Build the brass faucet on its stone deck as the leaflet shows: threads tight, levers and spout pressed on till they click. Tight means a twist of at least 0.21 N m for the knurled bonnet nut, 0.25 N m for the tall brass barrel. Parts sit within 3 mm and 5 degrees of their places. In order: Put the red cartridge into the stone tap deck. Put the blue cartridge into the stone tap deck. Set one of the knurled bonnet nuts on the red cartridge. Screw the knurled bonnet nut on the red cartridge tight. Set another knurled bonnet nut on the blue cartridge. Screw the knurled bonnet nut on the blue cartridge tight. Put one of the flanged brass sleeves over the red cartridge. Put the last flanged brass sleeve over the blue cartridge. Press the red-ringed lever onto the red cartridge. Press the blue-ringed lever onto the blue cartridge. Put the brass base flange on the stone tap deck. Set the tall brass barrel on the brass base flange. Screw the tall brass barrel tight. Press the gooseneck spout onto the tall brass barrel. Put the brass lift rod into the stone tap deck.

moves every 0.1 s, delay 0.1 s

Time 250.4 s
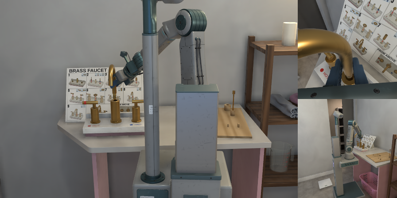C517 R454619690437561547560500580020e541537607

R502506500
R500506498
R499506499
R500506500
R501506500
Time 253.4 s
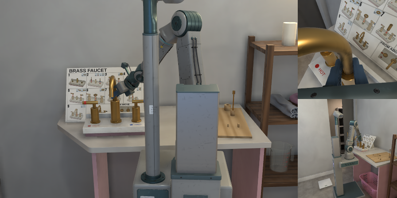C517 R454631690436560548560500580020e536538613

R501507500
R501504500
R501502500
R501501500
R501500500
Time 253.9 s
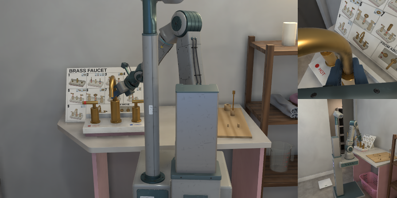C517 R454631690436560548559500580020e537538613

hold
hold
R500502499
hold
R499503498
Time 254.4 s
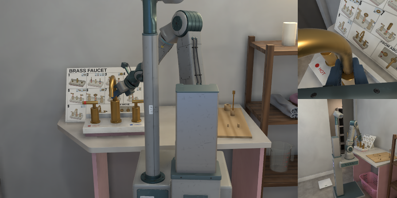C517 R454631690436561548560500580020e537538613

R499503499500500500513
hold
hold
hold
hold
